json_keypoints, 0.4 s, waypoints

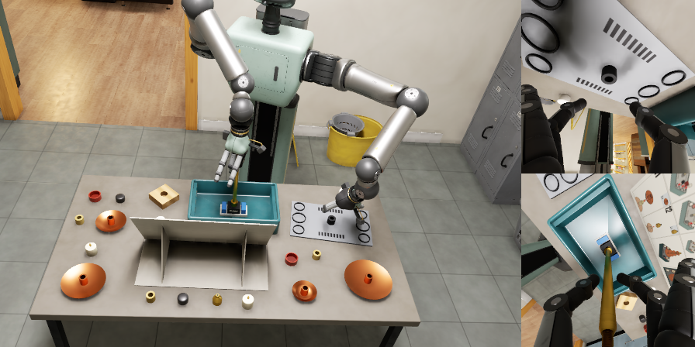R 464 43 226, 0 0 -100, 99 -12 0, 24, tips 0 -22 145, 23 100 132, 0 20 146, -23 102 129. L 373 397 89, -38 -34 -86, 66 -75 0, 63, tips 0 41 145, 23 -100 131, 0 -40 147, -23 -102 129. Base. Camera 1630 401 1245, -74 -17 -65, -30 95 9
{"right": {"points": [464.4, 43.0, 345.7, 442.2, 45.8, 225.7, 486.3, 40.5, 225.7], "thumb": [0.0, -21.8, 145.3], "index": [23.0, 99.9, 131.6], "middle": [0.0, 20.3, 146.2], "ring": [-23.0, 102.5, 128.9]}, "left": {"points": [418.8, 437.9, 191.9, 400.7, 366.2, 88.5, 345.3, 428.6, 88.7], "thumb": [0.0, 41.4, 144.9], "index": [23.0, -100.3, 131.3], "middle": [0.0, -39.7, 146.6], "ring": [-23.0, -102.4, 129.1]}, "base": [0.0, 0.0, 0.000]}

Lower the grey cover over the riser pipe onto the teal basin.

{"right": {"points": [465.3, 43.2, 346.5, 447.9, 45.9, 226.6, 482.3, 40.7, 226.5], "thumb": [0.0, -15.8, 145.2], "index": [23.0, 103.3, 128.2], "middle": [0.0, 15.8, 146.9], "ring": [-23.0, 101.8, 129.5]}, "left": {"points": [418.9, 437.9, 191.9, 401.0, 366.0, 88.6, 345.2, 428.8, 88.7], "thumb": [0.0, 41.7, 145.0], "index": [23.0, -102.4, 129.2], "middle": [0.0, -40.1, 146.6], "ring": [-23.0, -103.3, 129.0]}, "base": [0.1, -0.3, 0.000]}
